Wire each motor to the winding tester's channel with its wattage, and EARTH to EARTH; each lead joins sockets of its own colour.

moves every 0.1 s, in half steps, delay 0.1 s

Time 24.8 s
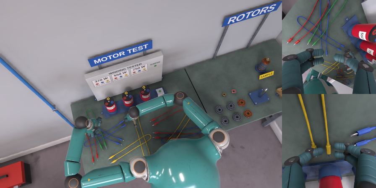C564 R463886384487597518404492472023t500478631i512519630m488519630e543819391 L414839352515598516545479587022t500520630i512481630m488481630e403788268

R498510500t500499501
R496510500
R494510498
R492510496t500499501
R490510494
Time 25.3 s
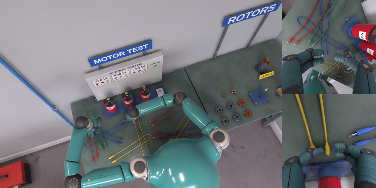C564 R462886384487597518404493472023t500479630i512519630m488519630e542819390 L414840352515598516545479587022t500520630i512481630m488481630e403788268

R486510494t500501500
R486508494
R490506494t500501500
R496506496t500501500
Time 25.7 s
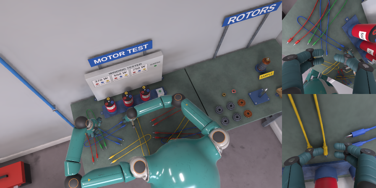C564 R460886383487597519404493472023t500479630i512519630m488519630e540820388 L414840352515598516545479587022t500520630i512481630m488481630e403788268

R498508498
hold
R502508500
R502506500
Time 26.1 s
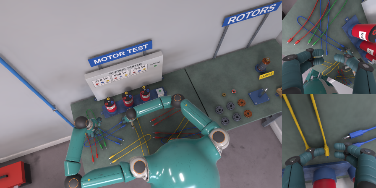C564 R459887382487597518404493472021t500481630i512519630m488519630e539821387 L414840352515598516545479587022t500520630i512481630m488481630e403788268

R500502500
R500502500
Rt500499499
R498504502
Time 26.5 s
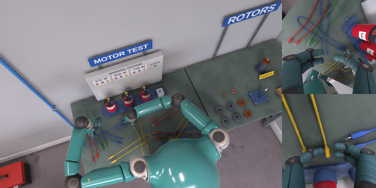C564 R459888382487597518404492472022t500480630i512519630m488519630e540821388 L414839352515598516545479587022t500520630i512481630m488481630e403788268

Rt500505499i500495500m500495500
Rt500505500
hold
R500504500t500503500i500496500m500495500
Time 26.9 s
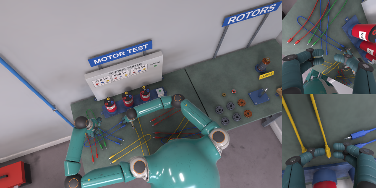C564 R459888382486597518404492472015t500483629i512516630m488516630e539821387 L414840352515598516545479587022t500520630i512481630m488481630e403788268

Ri500496501
Rt500503500i500496501m500495500
Rt500498500i500496501m500501500
Ri500496501
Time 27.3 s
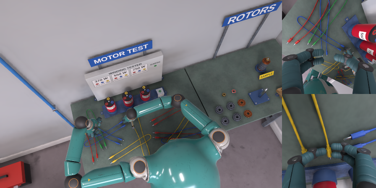C564 R459888382486597518404492472009t500486629i512512630m488512631e539821387 L414840352515598516545479587022t500520630i512481630m488481630e403788268

Ri500496501
Ri500496501
R502504502i500496501
Rt500503499i500500501m500498499
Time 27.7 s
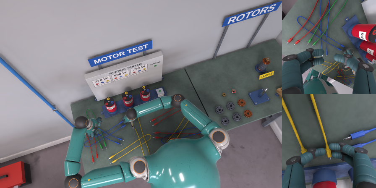C564 R459888382486597518404492472010t500484629i512507630m488513631e539821387 L414840352515598516545479587022t500520630i512481630m488481630e403788268

R502504502500502500500t500507498i500499499m500496498
Rt500510496i500496498m500493497
R500504500500500500500i500495497m500494497
Rt500508496i500494498m500493497
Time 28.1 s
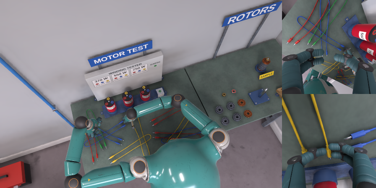C564 R459888382486597518404491473006t500487629i512507629m488512630e540821387 L414840352515598516545479587022t500520630i512481630m488481630e403788268

hold
hold
R500500500t500512493i500491495m500490495
R500496500t500514492i500489494m500488494
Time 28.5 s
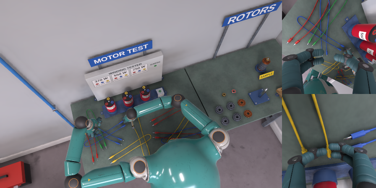C564 R459888382486597518404491473005t500487628i512507629m488511630e540821387 L414840352515598516545479587022t500520630i512481630m488481630e403788268

R500484500
R500470500t500511494i500491496m500490495
R502458498t500510494
R502448496
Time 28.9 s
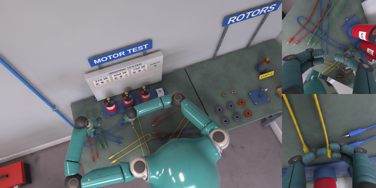C564 R459885382486597518404491473004t500488629i512507630m488511631e540820388 L414840352515598516545479587022t500520630i512481630m488481630e403788268

R504434492496498502500
R506420488492494506500
R510402482486490510500e530458522
R510386480480486514500t500511493i500490494e536454524
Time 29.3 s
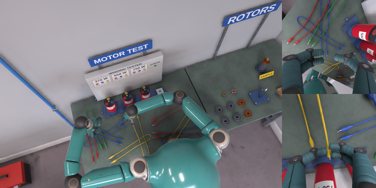C564 R460871381484598515405488471004t500488629i512507631m488511631e542813390 L414840352515598516545479587022t500520630i512481630m488481630e403788268

R512374478476484518500e538458524
R512370476474482520500t500513492i500489493m500489493e540466522
R512368476472480522500t500514491i500488493m500487493e536470518
R512370478472480524500t500515490i500487492
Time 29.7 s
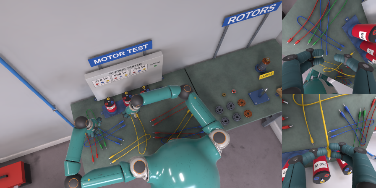C564 R462844375470595496411471464004t500488629i512507631m488511631e550804396 L414840352515598516545479587022t500520630i512481630m488481630e403788268

R512368478472480526500m500487492
R512370476472480526500
R510372478472480528500
R510370478472480530500
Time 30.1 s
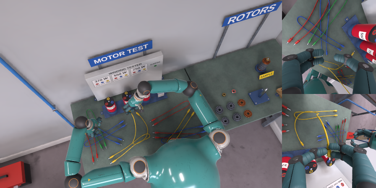C564 R464815370456585471425447460004t500488629i512507630m488511631e556799398 L414839352515598516545479587022t500520630i512481630m488481630e403788268

R512372476472480530500e502482498
R512372476472480530500e498480496
R510372476472482532500e492482494
R508372476472484532500e490480492
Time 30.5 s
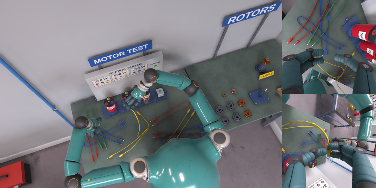C564 R467786364445565448445424464004t500488629i512507630m488511631e556795398 L414839352515598516545479587022t500520630i512481630m488481630e403788268

R510370474474484532500
R510372474476486530500
R508376476478488528500
R510384478480490526500
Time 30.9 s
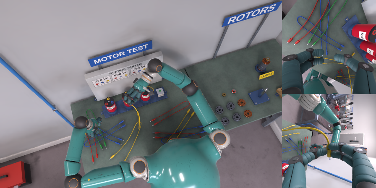C564 R469753358439536429471407477004t500488629i512507630m488511631e552788394 L414840352515598516545479587022t500520630i512481630m488481630e403788268

R516400486482492524500
R522416496484494520500
R530434508488494514500
R538448518490496512500
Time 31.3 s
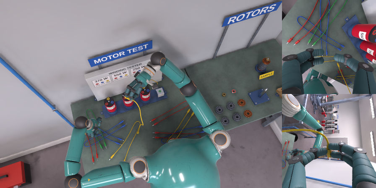C564 R472734356439519423486402487004t500488629i512507630m488511631e550784391 L414840352515598516545479587022t500520630i512481630m488481630e403788268

R550464531492498510500t500514491i500488493m500488493e528498514
R562480543494498508500t500511494i500491495m500490495e538504522
R571494555
R577504563
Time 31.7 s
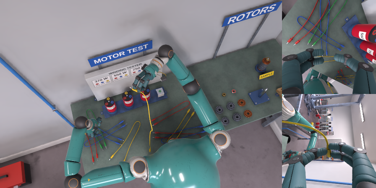C564 R483725362440509420494400493004t500488629i512507631m488511631e555782394 L414840352515598516545479587022t500520630i512481630m488481630e403788268

R573510559t500511493m500490494
R563510551
R544508536
R528504524
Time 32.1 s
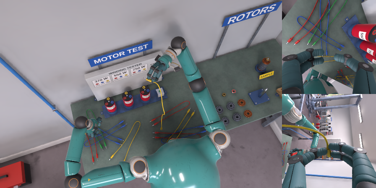C564 R498727375440509420495400493004t500488630i512507631m488511631e564786398 L414840352515598516545479587022t500520630i512481630m488481630e403788268

R512502510
hold
R500500500
hold
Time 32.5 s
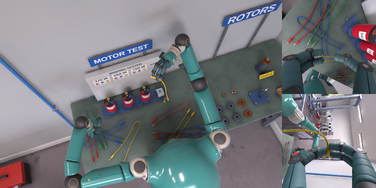C564 R502727378440509420495400493004t500488629i512507631m488511631e566786399 L414840352515598516545479587022t500520630i512481630m488481630e403788268

hold
hold
hold
hold
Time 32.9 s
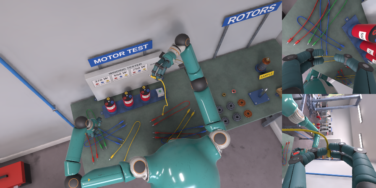C564 R502727378440509420495400493004t500488629i512507631m488511631e566786399 L414840352515598516545479587022t500520630i512481630m488481630e403788268

hold
hold
hold
hold
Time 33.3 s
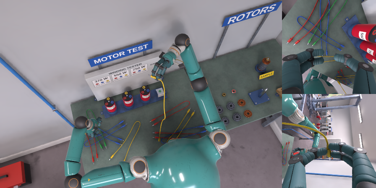C564 R502727378440509420495400493004t500488630i512507631m488511631e566786399 L414840352515598516545479587022t500520630i512481630m488481630e403788268

hold
hold
hold
hold
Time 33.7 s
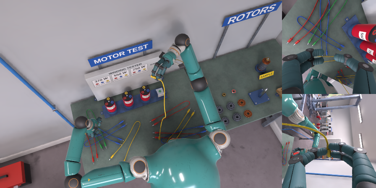C564 R502727378440509420495400493004t500488630i512507631m488511631e566786399 L414840352515598516545479587022t500520630i512481630m488481630e403788268

R500510500
R500522500
R500534500
R500540500
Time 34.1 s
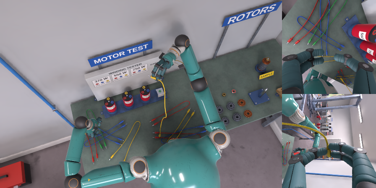C564 R502730378440509420495400493004t500488630i512507631m488511631e567788400 L414840352515598516545479587022t500520630i512481630m488481630e403788268

R500544500
R500544500e514540510
R500544500
R500544500
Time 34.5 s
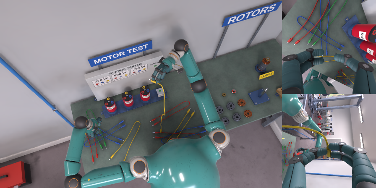C564 R502740378440509420495400493004t500488629i512507631m488511631e569800403 L414839352515598516545479587022t500520630i512481630m488481630e403788268

R498544502
R494544506
R490550510
R484560516500500498500
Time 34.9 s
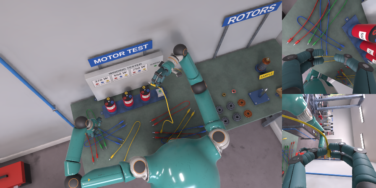C564 R502748378440509420495400493004t500488629i512507631m488511631e570806403 L414840352515598516545479587022t500520630i512481630m488481630e403788268

R472570526494506490500
R462578538486516478500
R458582542476526468500e530544502
R456584544470532462500e538542502
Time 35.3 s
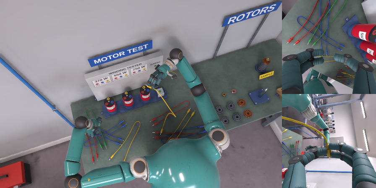C564 R496763384437510423487401499004t500488629i512507631m488511631e571816403 L414840352515598516545479587022t500520630i512481630m488481630e403788268

R456582544466536460500e538540500
R456580542462538460500e536536500
R456578540458540462500e536534498
R456578540454542464500e534532496
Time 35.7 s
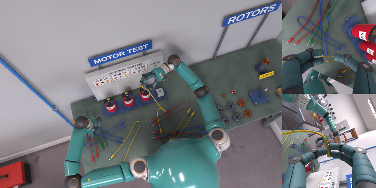C564 R486781393422513439462412530004t500488629i512507631m488511631e579825404 L414840352515598516545479587022t500520630i512481630m488481630e403788268

R458576540452544468500e532528494
R458578540452544470500t500512493i500489494m500489494e530526494
R458578540450542473500e524522496
R458578540448542477500
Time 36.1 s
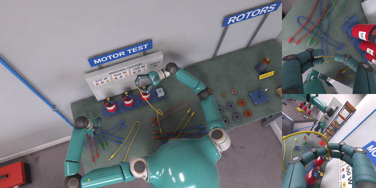C564 R476799403410517461459441569004t500488630i512507631m488511631e586831403 L414839352515598516545479587022t500520630i512481630m488481630e403788268

R456578542448544481500t500511493i500490494m500490494
R454578540448544485500t500512493m500489494
R452584538448542489500t500514491i500488493m500488493
R450586535452540494500t500515490i500487492m500487492
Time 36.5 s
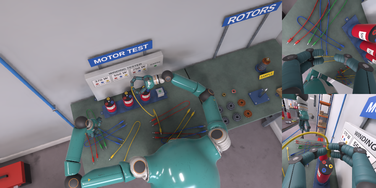C564 R466816412403519484479478595004t500488630i512507631m488511632e588835402 L414839352515598516545479587022t500520630i512481630m488481630e403788268

R452578526462530496500t500516490m500486492
R456568514474522498500
R468546506486512500500t500514491i500488493m500487493
R482526502t500512493i500490495m500489494
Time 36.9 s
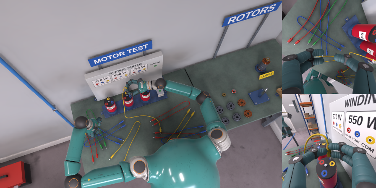C564 R456833418402520500502506600004t500488630i512507631m488511632e583841399 L414840352515598516545479587022t500520630i512481630m488481630e403788268

R490512502i500490494
R494508502
R496504500i500489494
hold
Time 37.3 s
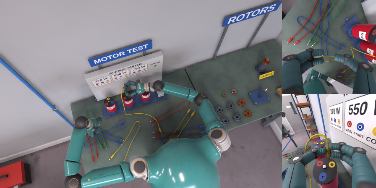C564 R453837418402520502503509600004t500488630i512507631m488511632e580843398 L414840352515598516545479587022t500520630i512481630m488481630e403788268

R500502500
hold
hold
hold
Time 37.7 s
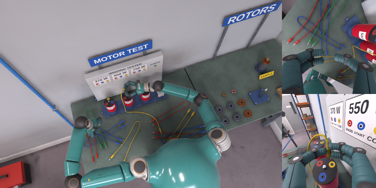C564 R452838418402520502503508600004t500488630i512507632m488511632e580843398 L414840352515598516545479587022t500520630i512481630m488481630e403788268

hold
hold
hold
hold
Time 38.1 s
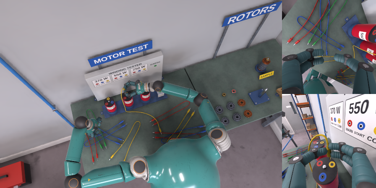C564 R452838418402520502503508600004t500488630i512507632m488511632e580843398 L414840352515598516545479587022t500520630i512481630m488481630e403788268

R504506502502500504500
R506514504504500508500
R506520504504500510500
R506518502504500508500
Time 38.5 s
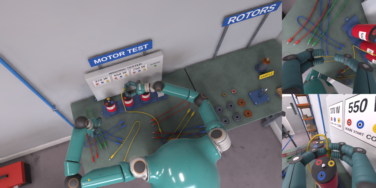C564 R453839419402517502503507600004t500488630i512507632m488511632e581845397 L414840352515598516545479587022t500520630i512481630m488481630e403788268

R504516502e508510494
R500512500e504502498
R500514500
R500516500500500500500
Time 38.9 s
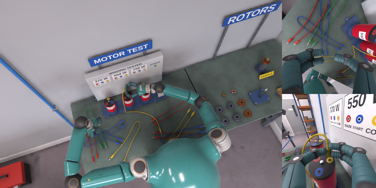C564 R454842419401514502503505600004t500488630i512507632m488511632e582848396 L414839352515598516545479587022t500520630i512481630m488481630e403788268

R500512500
R500514500t500513492i500488493m500488493
Rt500515490i500487492m500487492
Rt500516489i500486491m500486491
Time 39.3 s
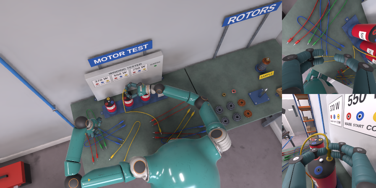C564 R454844419401513502503505600004t500488630i512507632m488511632e582850395 L414840352515598516545479587022t500520630i512481630m488481630e403788268

hold
hold
R500510500
R500516500
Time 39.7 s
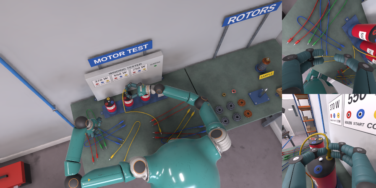C564 R454845419401513502503505600004t500488630i512507632m488511632e582850395 L414840352515598516545479587022t500520630i512481630m488481630e403788268

R500520500
R500524500
R500526500
R500526500
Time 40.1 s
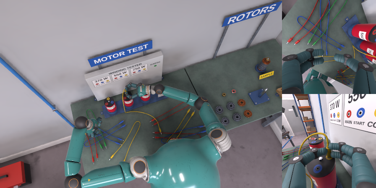C564 R454845419401512502503505600004t500488630i512507632m488511632e582851395 L414839352515598516545479587022t500520630i512481630m488481630e403788268

hold
hold
hold
hold
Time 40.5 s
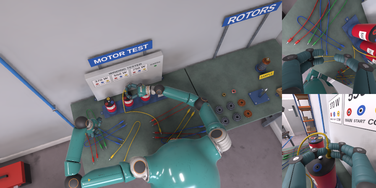C564 R454846419401513502503505600004t500488630i512507631m488511632e582851394 L414840352515598516545479587022t500520630i512481630m488481630e403788268

R500510500
R500502500
R500498500
R500496500
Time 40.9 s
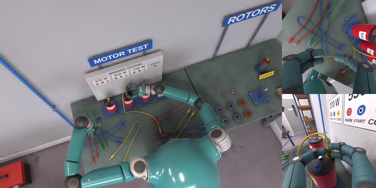C564 R454846419401514502503505600004t500488630i512507631m488511632e582851395 L414840352515598516545479587022t500520630i512481630m488481630e403788268

Rt500513491i500488493m500488493
Rt500512493i500489494m500489494
Rt500513491i500488493m500488493
Rt500515490i500487492m500487492
Rt500516489i500486491m500486491
hold
L502502500
R500498500t500511492i500491494m500490493 L516506500498502502500
Rt500502497i500501498m500499497 L534510502498506502500
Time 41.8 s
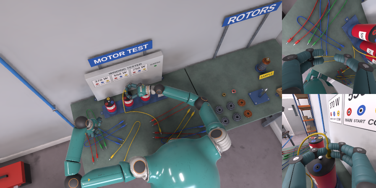C564 R454846419401514502503505600004t500488630i512507631m488511632e582851395 L414840352515598516545479587022t500520630i512481630m488481630e403788268

R504496500t500496499i500508499m500505498 L562518507496512504500
R510494500t500495500i500509500m500506499 L586526513494518506500
R520494500t500495500i500508500 L602530525492524508500
R528490500t500497500 L610532537490530508500
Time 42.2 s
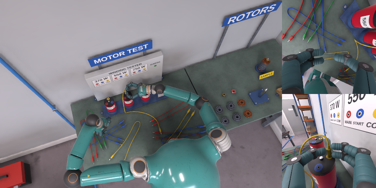C564 R455845419401513502503505600013t500484629i512514631m488515630e583850395 L429844354512599510555484582022t500520630i512481630m488481630e402787274

R538478498t500496500i500504500m500503500 L616534539490532508500
R548470498500500498500 L618534531488530506500e515480634
R566468497502500492500m500502500 L618534523488530506500e527482634
R582472495504500484500 L620534517490530506500e541490636
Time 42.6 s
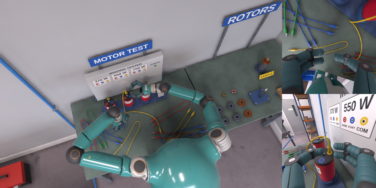C564 R464840419401515503503505600021t500480629i512518631m488518631e591849396 L454851361508600499573495568022t500520630i512481630m488481630e402783300

R600486495508498476500 L622538509488530504500e551500635
R612494493508498472500 L620536505488528502500e569500631
R618502493508496470500 L620536497488528502500
R618502493508496468500e596436487 L620536487488528502500
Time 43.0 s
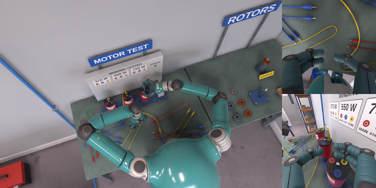C564 R490837417406535503503498600022t500480629i512519631m488519631e615836397 L483861362502599488587504548022t500520630i512481630m488481630e418782337

R618502493510496466500 L618538483488528500500
R618500491510494464500 L612542483488526500500
R616502491508492464500 L592550489490522500500
R614500493508492464500 L566556499494516498500
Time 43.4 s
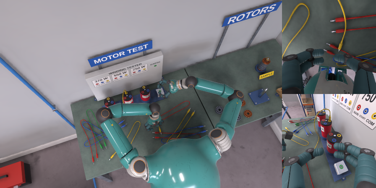C564 R513838416416554504499491600022t500480629i512519631m488519631e630825394 L505868359498598480594509532022t500520630i512481630m488481630e434787353

R614500495508492464500 L534548502496508498500e542530528
R614500495508492464500 L512534500
R616502493506492462500 L502518500
R616502493506490462500 L500510500
